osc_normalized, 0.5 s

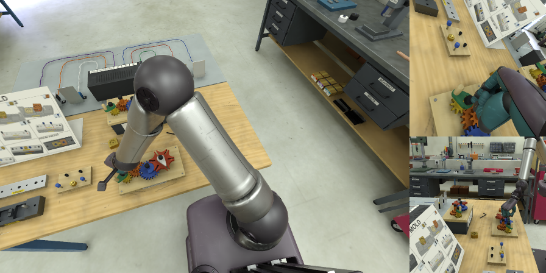R 355 437 107, 0 0 -100, 63 77 0, 0, tips 21 44 81, 18 48 124, 6 43 75, -10 40 66, -23 39 60. Base. Camera 10 145 836, 53 -9 -84, -17 -99 0

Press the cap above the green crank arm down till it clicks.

[-0.006, -0.019, -0.119, 0.000, 0.000, 0.000, 1.00, 0.000, 0.000, 0.000, -0.003, 0.007, 0.004, 0.000, 0.000, 0.000, 0.000, 0.000, 0.000, 0.000, 0.000, 0.000, 0.000, 0.000, 0.000]
